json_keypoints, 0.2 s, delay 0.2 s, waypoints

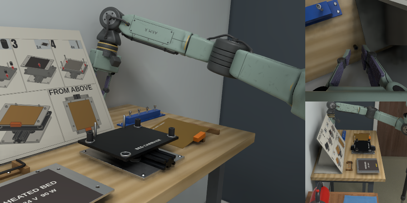R 763 399 61, -8 22 -97, -34 91 24, 30. Base. Camera -158 447 259, 95 -24 -21, -23 -97 5
{"arm": {"points": [772.6, 372.8, 177.9, 771.1, 376.3, 55.4, 754.2, 422.0, 67.2]}, "base": [0.0, 0.0, 0.000]}

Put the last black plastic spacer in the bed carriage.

{"arm": {"points": [767.4, 376.8, 145.1, 764.8, 383.1, 23.2, 750.0, 423.4, 33.6]}, "base": [-0.2, 0.1, 0.000]}
